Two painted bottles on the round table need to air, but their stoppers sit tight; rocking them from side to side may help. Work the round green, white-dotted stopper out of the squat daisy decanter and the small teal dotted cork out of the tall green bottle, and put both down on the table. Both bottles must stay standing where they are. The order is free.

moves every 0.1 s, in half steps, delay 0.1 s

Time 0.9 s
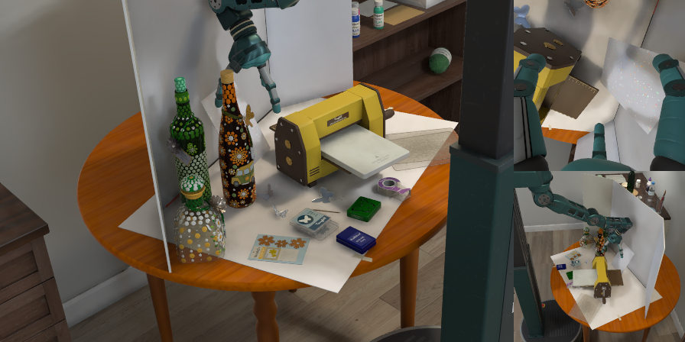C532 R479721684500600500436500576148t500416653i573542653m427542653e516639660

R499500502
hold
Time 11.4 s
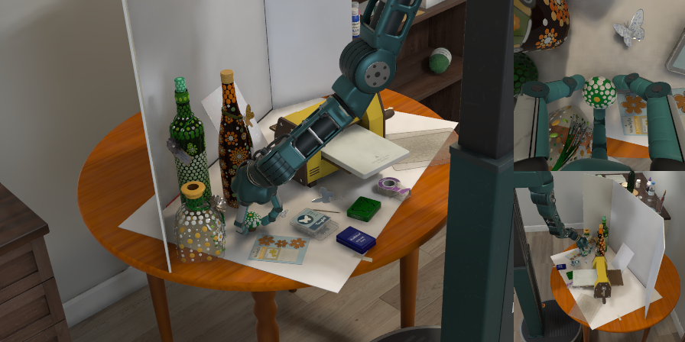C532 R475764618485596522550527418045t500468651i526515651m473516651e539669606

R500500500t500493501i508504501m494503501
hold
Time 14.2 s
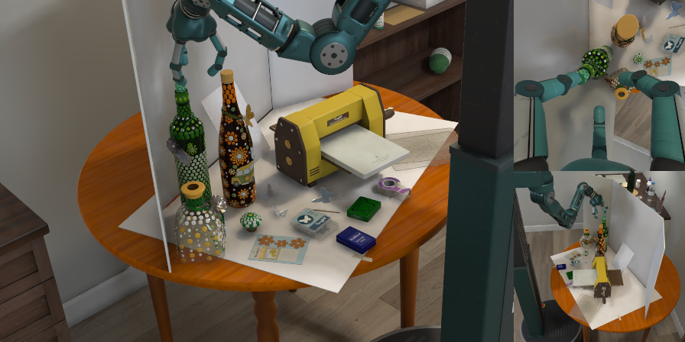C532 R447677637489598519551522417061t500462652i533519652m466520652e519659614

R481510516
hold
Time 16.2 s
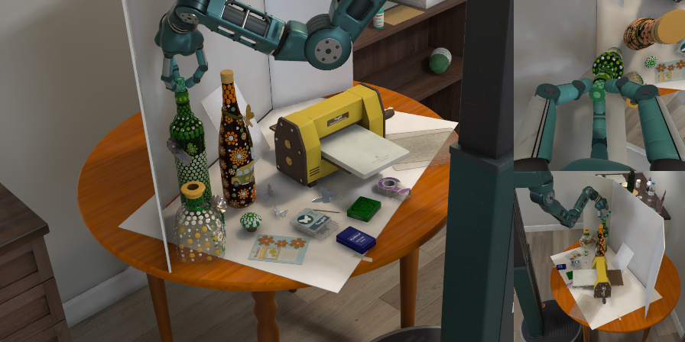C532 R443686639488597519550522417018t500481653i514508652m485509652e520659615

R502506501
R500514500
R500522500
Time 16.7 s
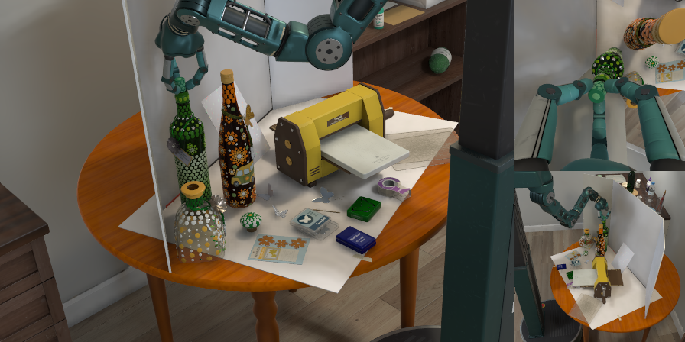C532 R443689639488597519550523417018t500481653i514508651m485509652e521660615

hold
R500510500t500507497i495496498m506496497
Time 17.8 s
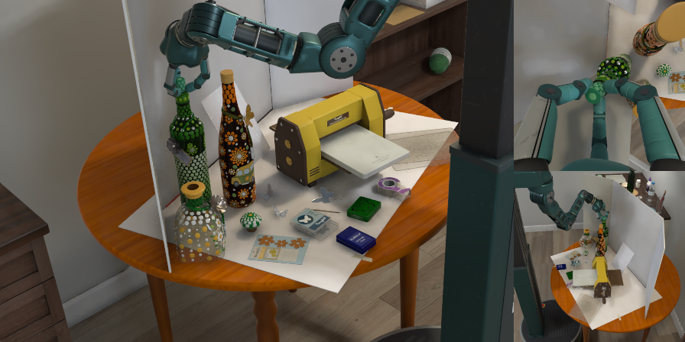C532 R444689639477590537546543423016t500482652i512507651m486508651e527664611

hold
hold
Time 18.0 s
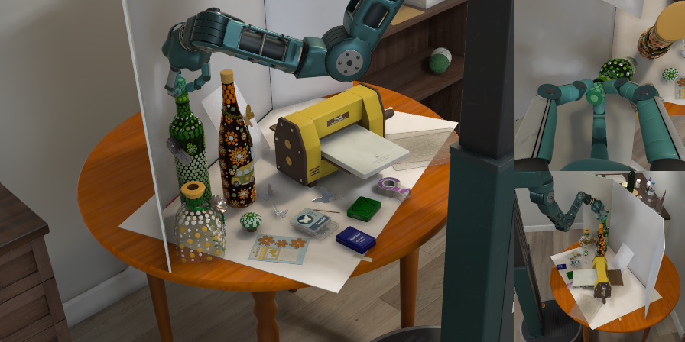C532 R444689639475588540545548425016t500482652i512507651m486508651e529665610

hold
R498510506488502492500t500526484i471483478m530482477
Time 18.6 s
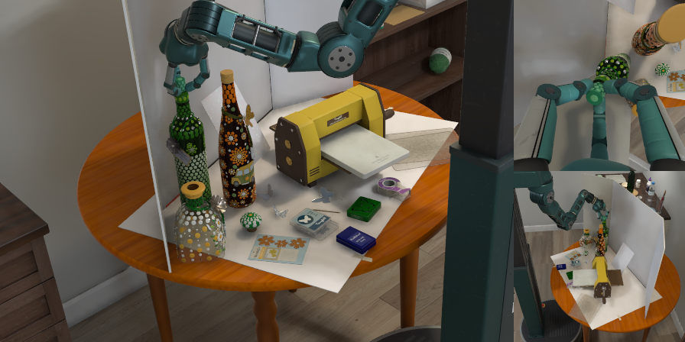C532 R443688639485596524550528418016t500482652i512507651m486508651e522661614

R501476503492500494500m522487486
R503458499t500513494i486492492m515491492
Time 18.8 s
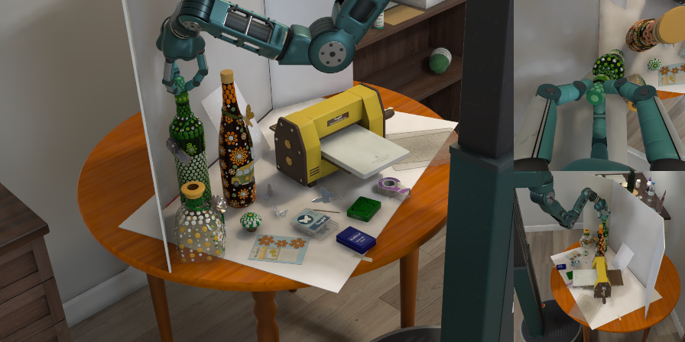C532 R443687639488597521550525417016t500482652i512507651m486508651e520660614

R503450495t500512495i487493493m514492493
R503466495
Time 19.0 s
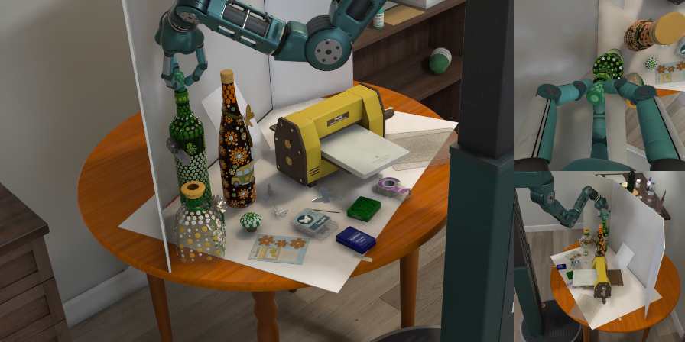C532 R444681639488597521550524417016t500482652i512507651m486508651e519659614

Ri488493493
Rt500512495m513492493
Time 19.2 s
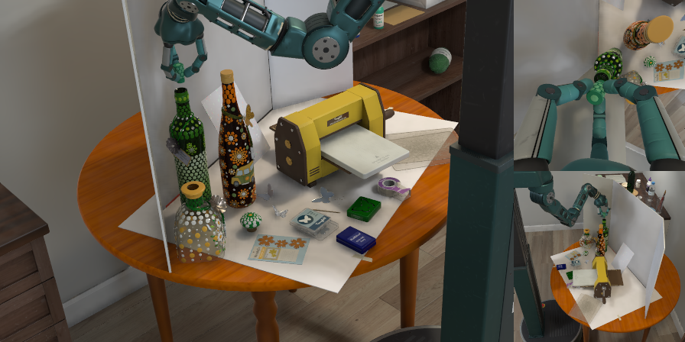C532 R444679639488597521550524417016t500481652i513507651m486508652e518658614

Rt500511495i489494494m512493493
R502500497
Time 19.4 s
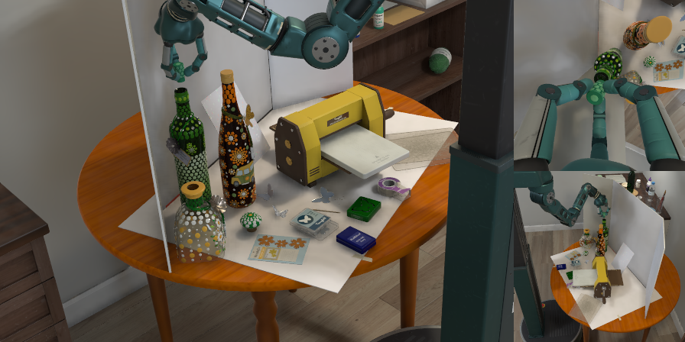C532 R444680639488597521550524417017t500481652i513507651m486508652e518658614

R519504476498500499500t500510496i490494495m512493494
R539510454495500497500m511493494
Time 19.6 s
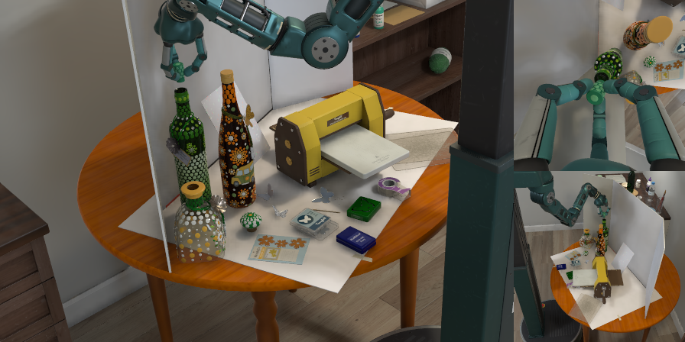C532 R445680637488597520550524417017t500481652i513507651m486508652e519659613

R550522435492498494500
R552536424490498493500
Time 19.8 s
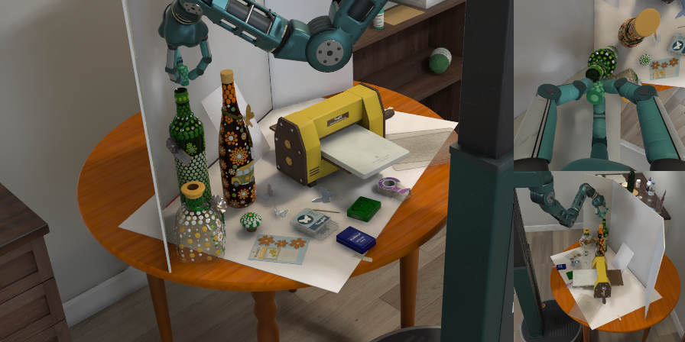C532 R449681632489598519551522417017t500481653i513507651m486508652e523661611

R551550423488496492500i491494495m511493494
R547558425488496492500t500509496m510494494
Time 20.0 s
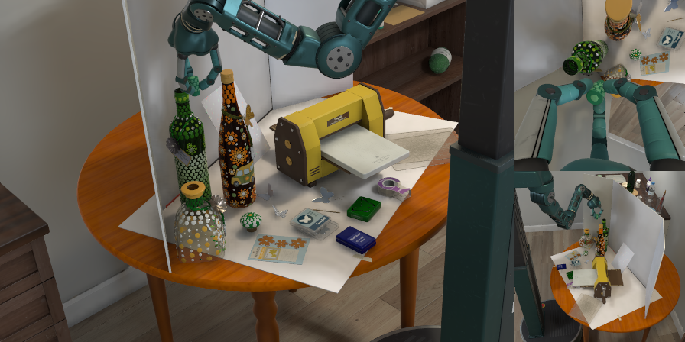C532 R455685624491599515552517416017t500481653i513507651m486508652e528664609

R540568431490496493500
R538578438493496495500i491495495m510494495
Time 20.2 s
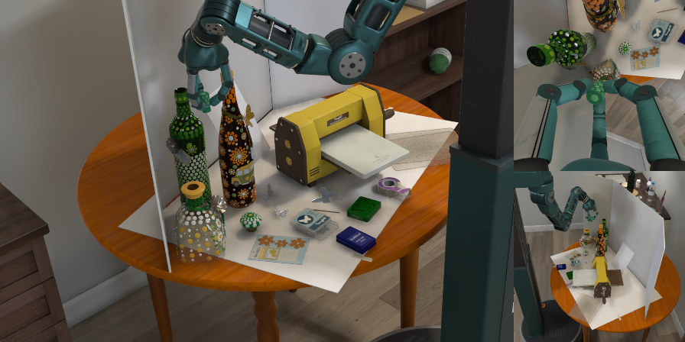C532 R461694614494599510554512417017t500481653i513507651m486508651e532666607

R536584445495496497500
R535586446496496499500
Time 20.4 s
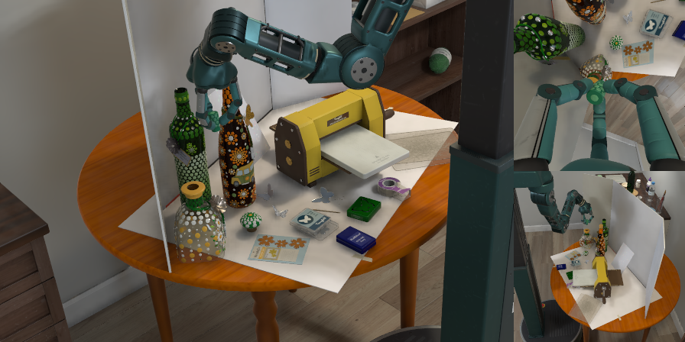C532 R465703608495600509556510417017t500481653i513507651m485508652e537669606

R532588449499496502500
R535590453501496503500
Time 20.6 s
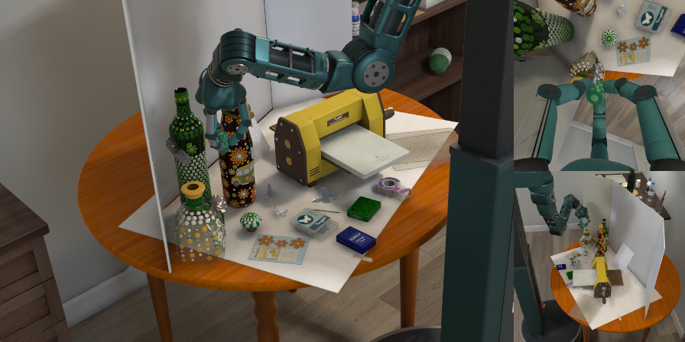C532 R468710604495600508557509418017t500481653i513507651m485508652e542670606

R535590453502496504500
R537590453503494507500t500510496i490494495m511493494
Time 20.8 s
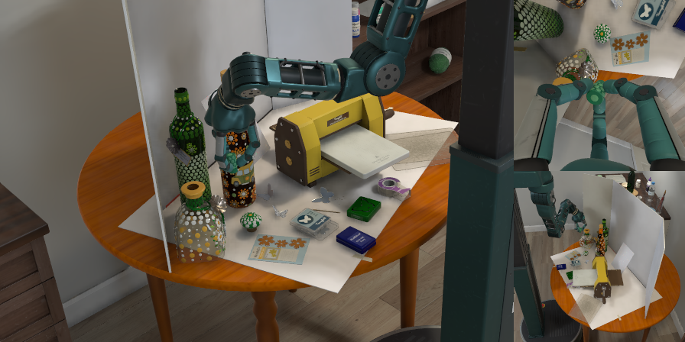C532 R472722598493599509558511419017t500481653i513507651m485508652e546672605

R537590453504494508500
R536590455507494507500
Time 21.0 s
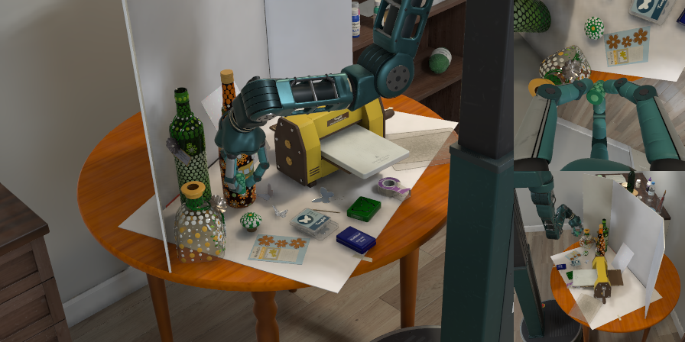C532 R476732593490599511559514421017t500481653i513507651m485508652e550673604

R533592459509492508500t500509496i491494495m510493494
R529594464508492510500t500510495i490493494m512492493
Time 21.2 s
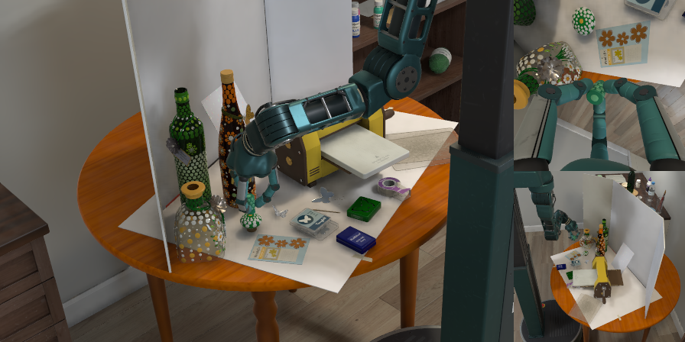C532 R479739589488598513560517422017t500481653i513507651m485508652e551673603

R524590473506492509500t500511495i489493493m513492493
R518584481504494505500t500512494i487492492m514491491
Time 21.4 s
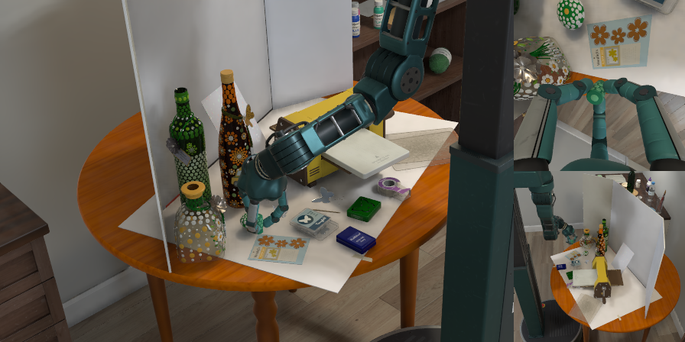C532 R482749586484597516562522425017t500481652i513507651m486508651e550672600

R513570492501496503500t500513494i486491492m515490491
R508554498m516490491
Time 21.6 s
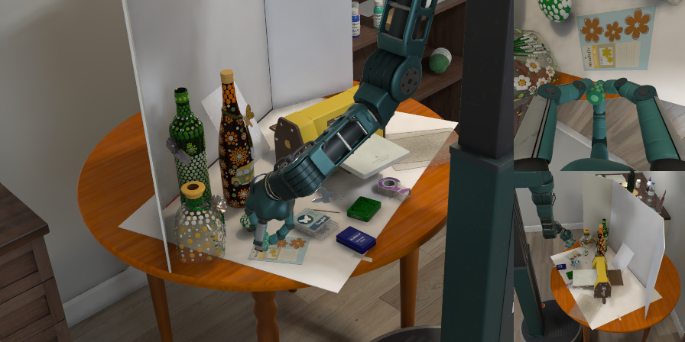C532 R484758584482597517563524427016t500481652i513507651m486508651e547670597

R506536502t500514494i485491491m516489490
R502520501m516489490
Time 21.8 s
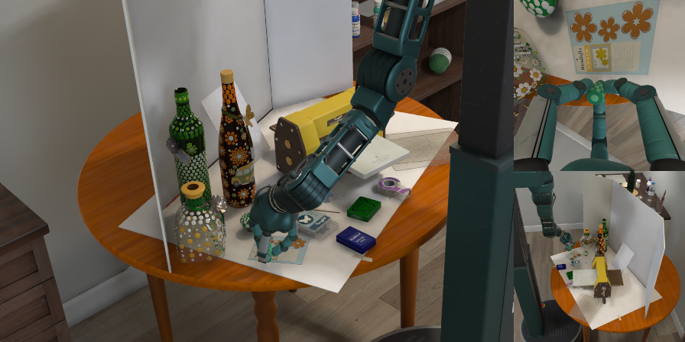C532 R484764584482597516564524427016t500482652i512507651m486508651e545669594

R502510501t500509496i490493494m511492494
Ri491494495m511492494
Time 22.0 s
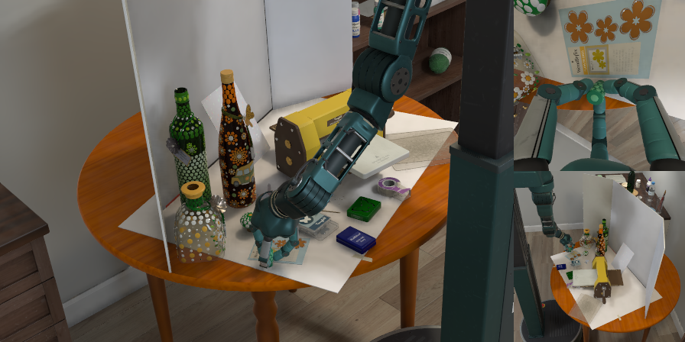C532 R484765584482597516563524427016t500481652i512507651m486508651e544668593

Rt500511495i489493494m512492493
Rt500512494i487492492m514490491
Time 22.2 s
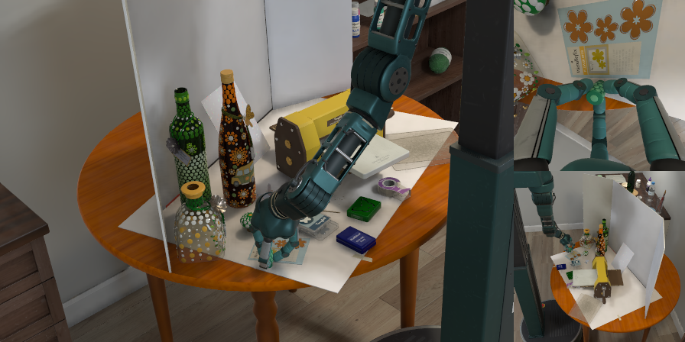C532 R484765584482597516563524427016t500481653i512507651m486508651e544668593

Rt500510496i490493494m512492494
Rt500503499i496498498m504497498
Rt500499500i501500500m499500500
Rt500499500i501501500m499501500
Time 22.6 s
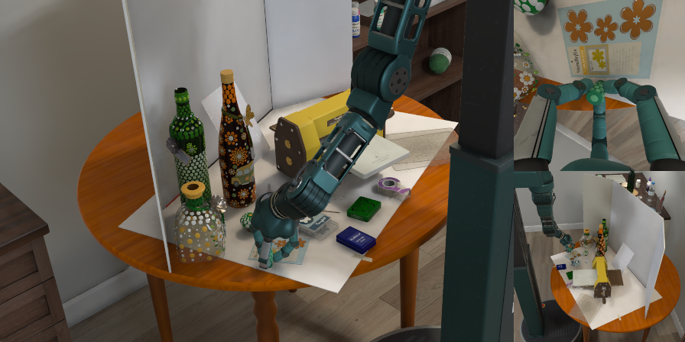C532 R484765584482597516563524427019t500480653i513508651m485509652e544668593

Rt500498500i502501500m498501500
Rt500498500i502501500m498501500
Rt500494499i506503500m495503500
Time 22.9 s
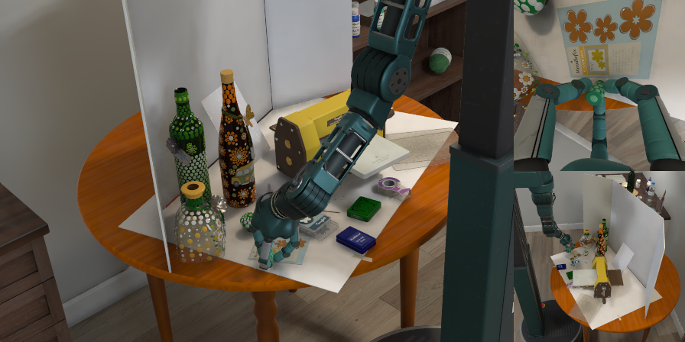C532 R485765584482597516564524427021t500479653i514508651m484509652e544668593

Rt500495500i507504501m494503501
Ri507504501
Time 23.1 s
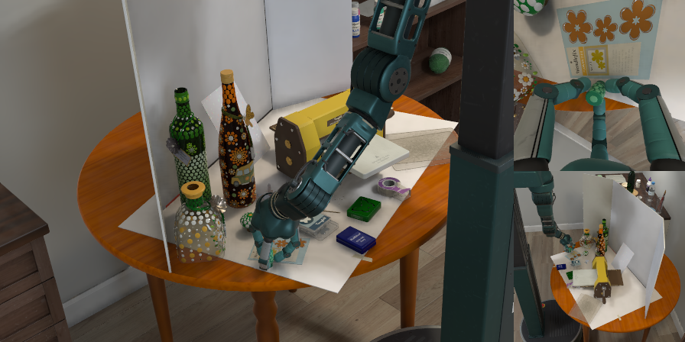C532 R485765584482597516564524427028t500475652i517510651m481511652e544668593

Rt500499500
R500498500m498501500
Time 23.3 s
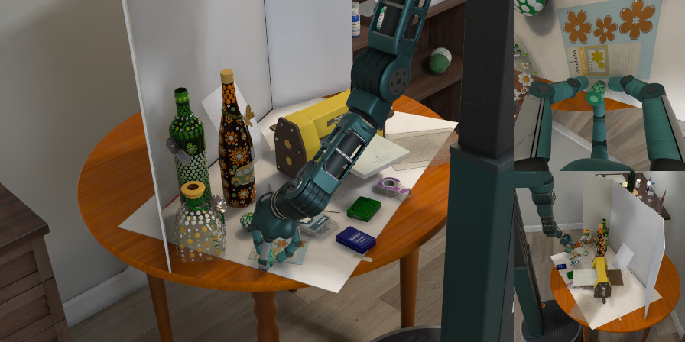C532 R485765584482597516564524427035t500473653i522513652m478513652e544668593

R500492500
R500482500
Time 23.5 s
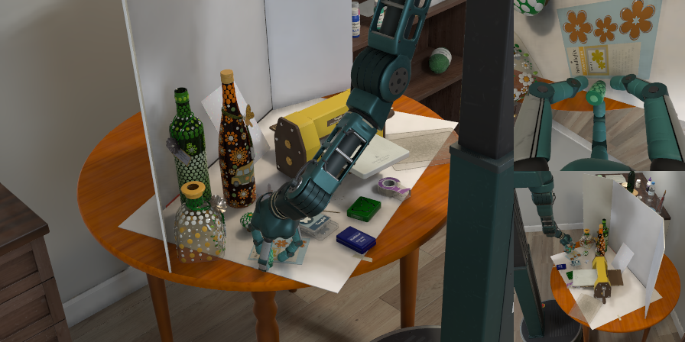C532 R484764584482597516564524427036t500473652i523513652m477513652e544669594

R500464500
R502446501
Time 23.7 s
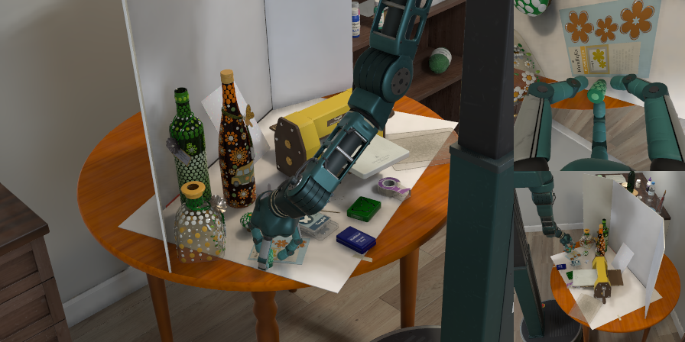C532 R484762584482597516564524427037t500473652i523513652m477513652e547670596

R505432503498500499500
R511422505498500496500
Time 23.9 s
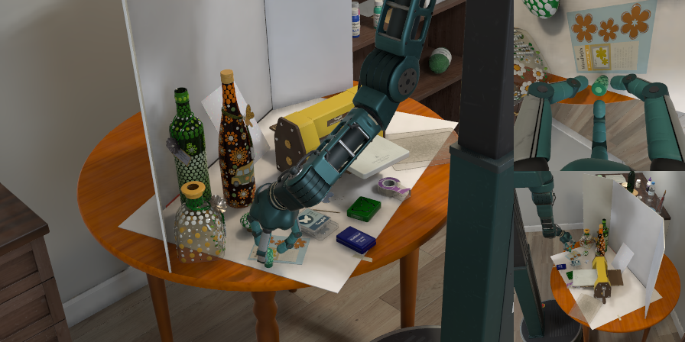C532 R485756584482597516564524427037t500473652i523513652m477513652e552672600

R525416510495500494500
R539416514495500494500
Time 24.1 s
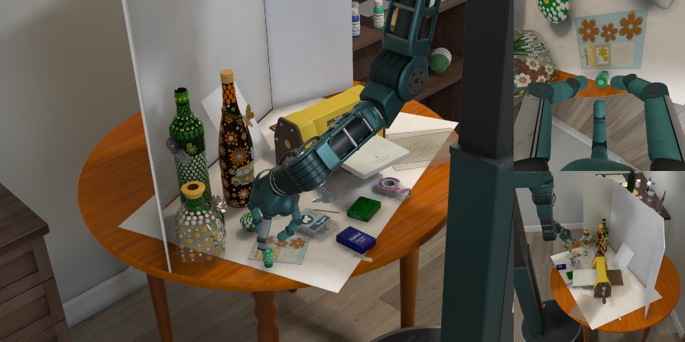C532 R486747585483598515564522426037t500473652i523513652m477513652e557674605

R545424516499502497500
R541434514503502502500
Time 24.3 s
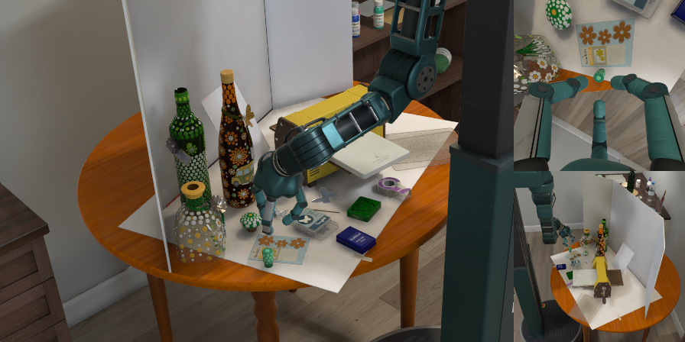C532 R491738587485598513564519426037t500473652i523513652m477513652e562675609

R534446511505500506500
R525460510
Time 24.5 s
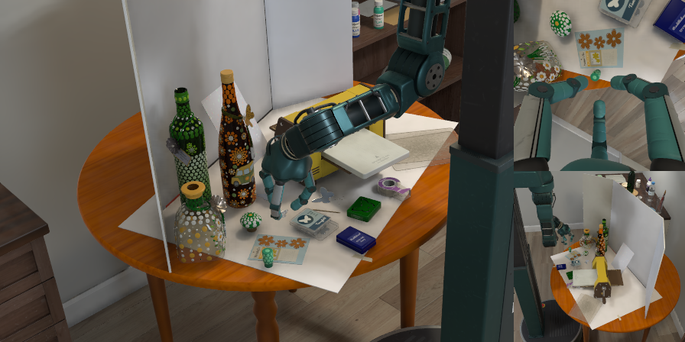C532 R495731588484598514564521426037t500473652i523513652m477513652e566676611

R514478505503500502500
hold
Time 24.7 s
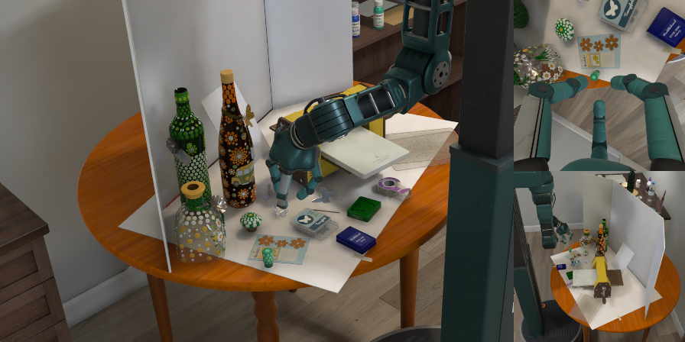C532 R497728589482597515563523426037t500473652i523513652m477513652e567676612

hold
hold
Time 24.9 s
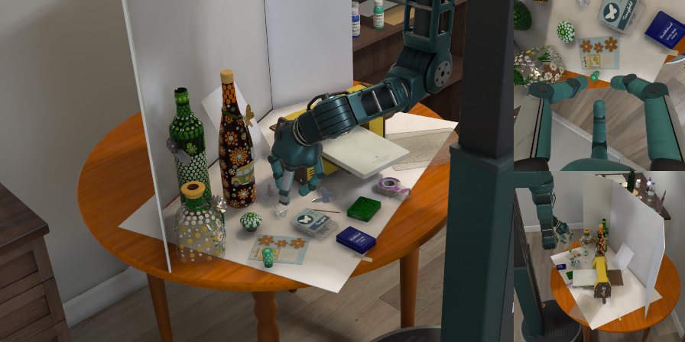C532 R498727589482597516563524426037t500473652i523513652m477513652e567676612

hold
hold
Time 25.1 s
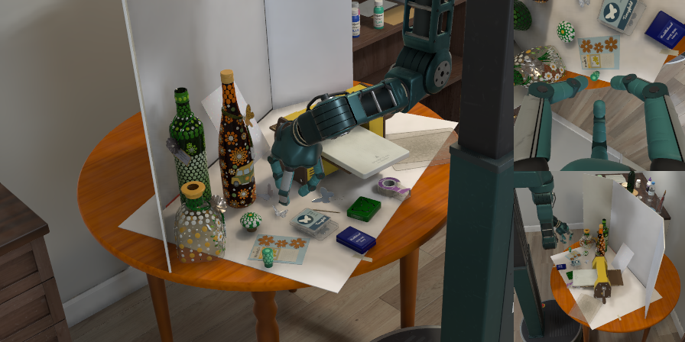C532 R497727589482597516563524426037t500473652i523513652m477513652e567676612

hold
hold
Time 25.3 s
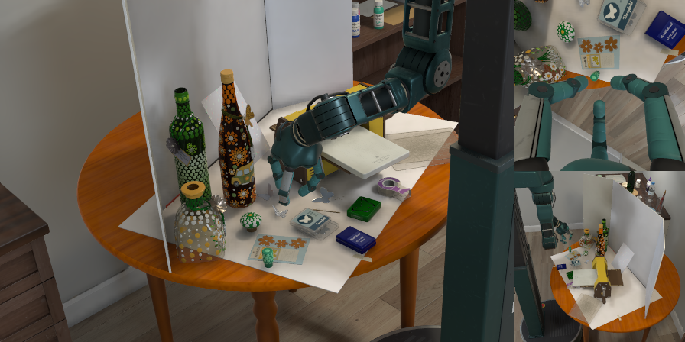C532 R498727589482597516563524426037t500473652i523513652m477513652e567676612

hold
hold
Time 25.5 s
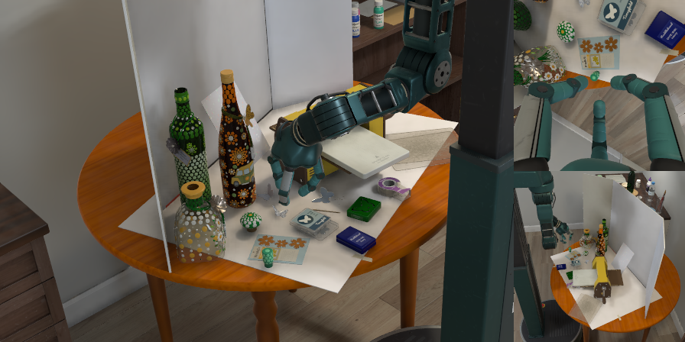C532 R497727589482597516563524426037t500473652i523513652m477513652e567676612

hold
hold
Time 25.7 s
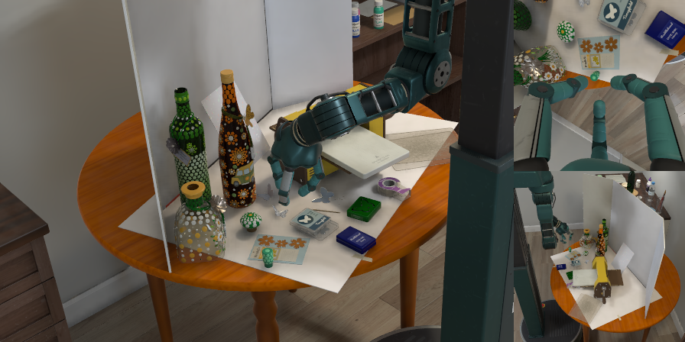C532 R497727589482597516563524426037t500473652i523513652m477513652e567676612

done
